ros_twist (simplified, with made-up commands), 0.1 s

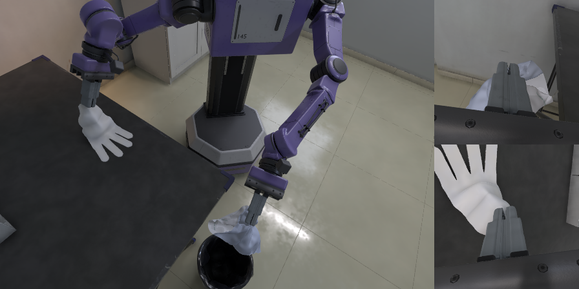R 366 -552 847, 41 -38 -83, 62 -56 56, 3. L 733 -171 777, 78 -55 -31, -57 -82 0, 2. Camera 884 -335 1342, -55 18 -82, 19 98 9

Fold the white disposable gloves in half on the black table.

right_twist: {linear: {x: -0.118, y: -0.052, z: -0.075}, angular: {x: 0.37, y: -0.24, z: -0.47}}
right_gripper: {position: 0.004}
left_twist: {linear: {x: 0.000, y: 0.001, z: 0.000}, angular: {x: 0.00, y: 0.00, z: 0.00}}
left_gripper: {position: 0.003}
